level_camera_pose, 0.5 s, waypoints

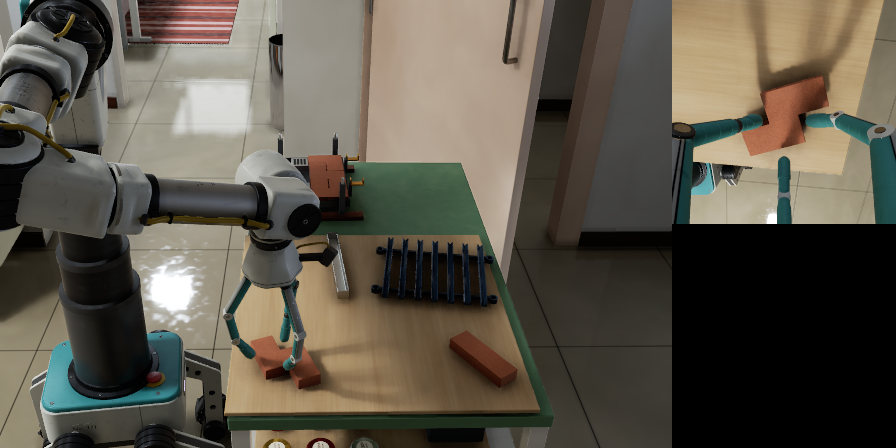R -78 795 897, 0 100 0, -38 0 -93, 57, tips 0 -35 199, 30 18 199, -30 17 200. Camera 840, 1 53 85, 100 -2 0
R481699474500600500462500407057t500500500i500500500m500500500

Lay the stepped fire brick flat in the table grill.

R481703474499600501462500408042t500509499i491495499m509495499
